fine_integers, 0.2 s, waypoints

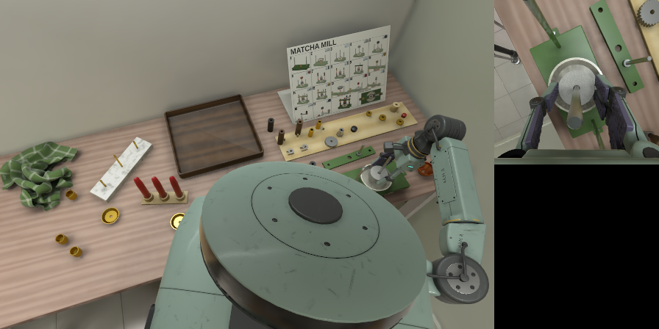R 545 -297 71, -1 29 -96, 100 2 0, 56. Base. Camera 10 53 941, 50 8 -86, 14 -99 -1
54526,-29679,7082,-20382,-20805,-3029,5649,0,0,0

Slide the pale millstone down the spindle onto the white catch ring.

54534,-29678,7098,-20382,-20793,-3024,6418,0,1,1
